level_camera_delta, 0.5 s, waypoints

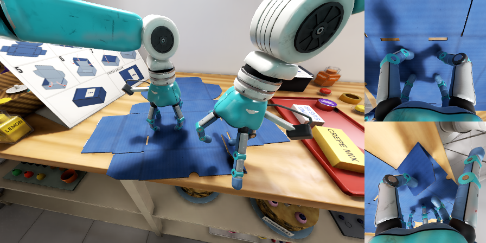R 80 225 188, -22 98 -1, -97 -22 -6, 41, tips 0 -27 113, 93 0 111, 0 27 111, -93 0 111. L -44 259 298, 1 100 0, -75 1 66, 62, tips 0 38 123, 38 0 123, 0 -38 123, -39 0 123. Base. Head 0 41. Camera 274, 0 66 75, 100 0 0

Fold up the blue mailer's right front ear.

R472530500499500511501t500499499i504500497m500500500r497500497 L499515500500499501501t500500500i496500501m500500499r489500502 B500500500
